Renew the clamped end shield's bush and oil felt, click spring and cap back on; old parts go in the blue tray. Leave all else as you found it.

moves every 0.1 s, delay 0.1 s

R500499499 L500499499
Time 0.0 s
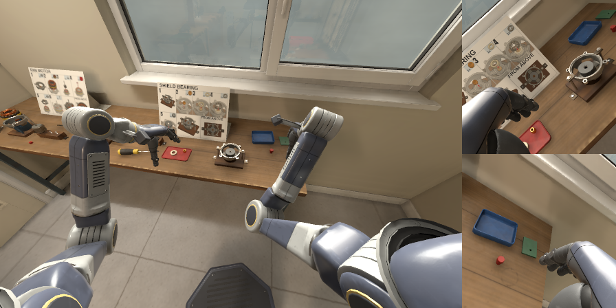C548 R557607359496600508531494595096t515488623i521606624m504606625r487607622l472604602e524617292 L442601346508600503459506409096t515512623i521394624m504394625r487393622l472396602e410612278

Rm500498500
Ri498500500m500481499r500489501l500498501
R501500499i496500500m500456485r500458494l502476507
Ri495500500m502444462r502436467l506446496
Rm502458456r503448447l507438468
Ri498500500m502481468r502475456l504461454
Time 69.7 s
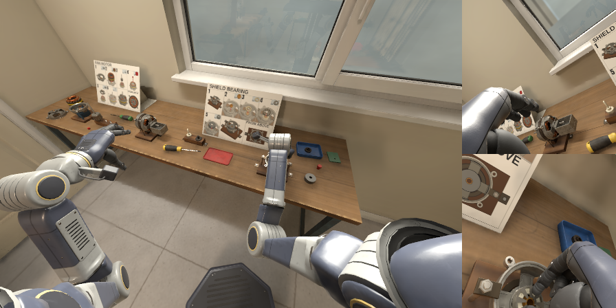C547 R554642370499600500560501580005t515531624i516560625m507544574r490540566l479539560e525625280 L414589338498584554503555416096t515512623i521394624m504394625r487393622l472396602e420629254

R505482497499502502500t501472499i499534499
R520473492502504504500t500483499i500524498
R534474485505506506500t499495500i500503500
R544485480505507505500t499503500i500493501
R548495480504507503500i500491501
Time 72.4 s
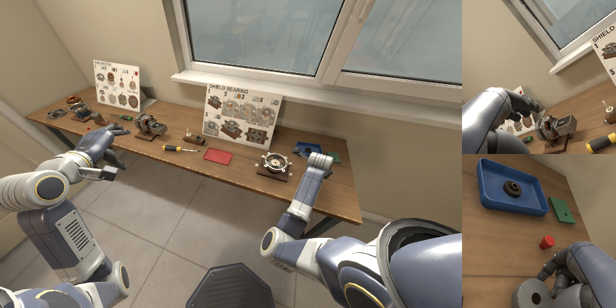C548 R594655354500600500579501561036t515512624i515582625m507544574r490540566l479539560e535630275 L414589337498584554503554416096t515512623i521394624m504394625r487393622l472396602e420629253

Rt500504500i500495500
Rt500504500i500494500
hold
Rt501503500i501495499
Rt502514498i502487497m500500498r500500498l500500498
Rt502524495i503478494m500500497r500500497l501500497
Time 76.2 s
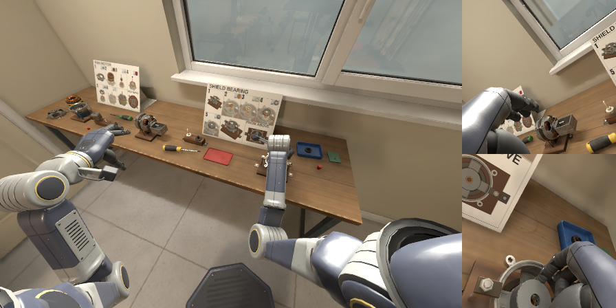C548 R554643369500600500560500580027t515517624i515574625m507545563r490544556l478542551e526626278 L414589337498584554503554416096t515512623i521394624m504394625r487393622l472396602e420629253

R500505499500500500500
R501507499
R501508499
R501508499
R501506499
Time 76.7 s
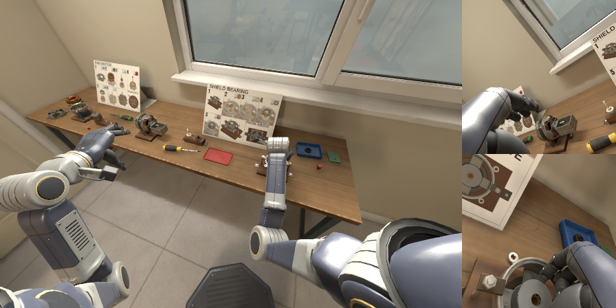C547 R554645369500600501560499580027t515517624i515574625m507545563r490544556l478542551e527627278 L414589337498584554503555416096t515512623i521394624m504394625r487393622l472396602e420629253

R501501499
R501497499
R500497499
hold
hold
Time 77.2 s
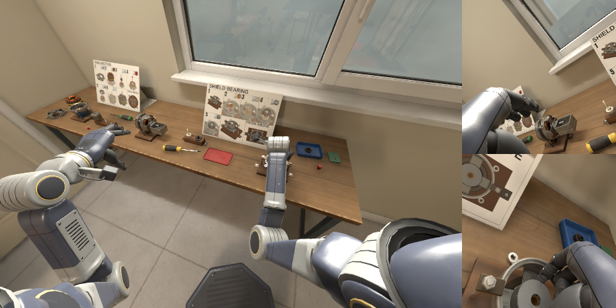C548 R554644369500600500560500580028t515517624i515573625m507545563r490544556l478542551e526626277 L414589337498584554503554416096t515512623i521394624m504394625r487393622l472396602e420629253

Rt501514498i501487498
Rt500499500i500499500
R500497499t500498500i500501500
R501494499t500497500i500502500e495496504
R501485499t500497500i500503500
R500476499500500501500t500496500i500505500m500499503r500499502l500499501
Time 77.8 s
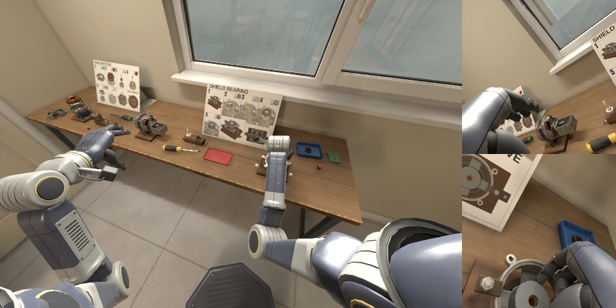C548 R554642369500600500560500580032t515514624i515576625m507545563r490544556l478542551e526626278 L414589337498584554503554416096t515512623i521394624m504394625r487393622l472396602e420629253

R501472496504500506500t500498500m500499507r500496504l501497503
R502471493509500511500m500498507r500499505l501498506
R503472489510500513500t500501500m500499507r500499503l501499504
R503474485510500514500m500500505r500500506l500500503
R503477481510500514500l500500502
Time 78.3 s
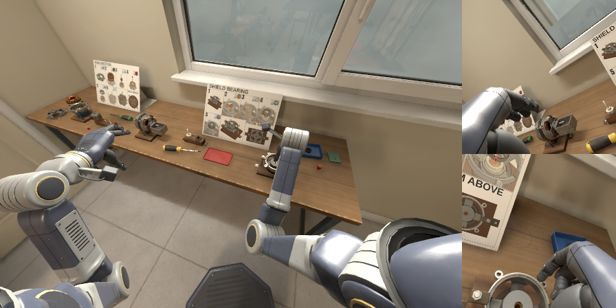C548 R553627366484598513560500580035t515512624i515581625m507543571r490541561l479540556e524624281 L414589337498584554503554416096t515512623i521394624m504394625r487393622l472396602e420629253

R502480478510500514500r500499505
R502483478509500513500l500500502
R502486480508500511500m500500501
R501492488505500507500
Rl501500501
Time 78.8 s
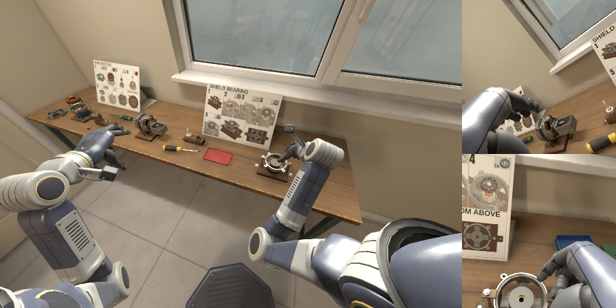C547 R554617356462588530561499580035t515512624i515581625m507543574r490540566l478540558e526627275 L414589337498584554503554416096t515512623i521394624m504394625r487393622l472396602e420629253

hold
hold
hold
hold
hold
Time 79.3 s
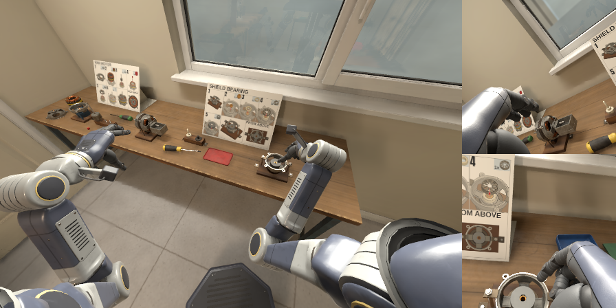C548 R553617356461587530560500580035t515512624i515581625m507543574r490540566l479540559e526627275 L414589337498584554503554416096t515512623i521394624m504394625r487393622l472396602e420629253

hold
hold
hold
hold
hold
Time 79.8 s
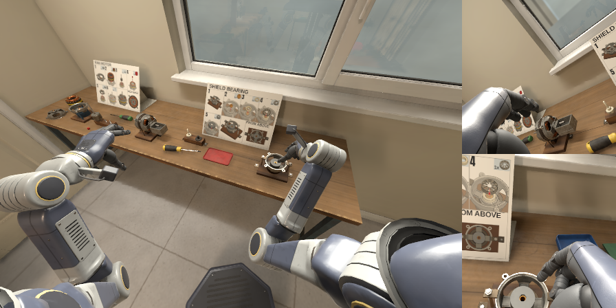C548 R553617356461587529560500580035t515512624i515581625m507543574r490540566l479540559e526627275 L414589337498584554503554416096t515512623i521394624m504394625r487393622l472396602e420629253

done
